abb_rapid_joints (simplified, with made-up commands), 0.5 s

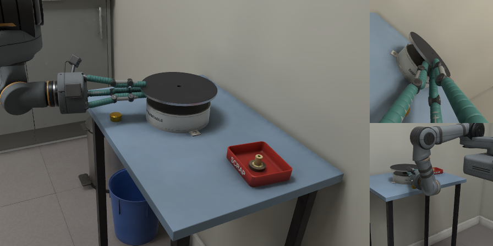R joints -25 -61 88 113 -112 105 -102, 503 227 83, 97 -26 2, -2 0 100, 15. Torso joints 758. Camera 161 -579 477, 45 75 -48, 88 -48 7
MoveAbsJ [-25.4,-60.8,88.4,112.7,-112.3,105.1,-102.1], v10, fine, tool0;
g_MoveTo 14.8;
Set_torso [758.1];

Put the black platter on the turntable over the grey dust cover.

MoveAbsJ [-25.9,-60.1,91.1,109.9,-112.8,105.9,-102.5], v30, fine, tool0;
g_MoveTo 0.0;
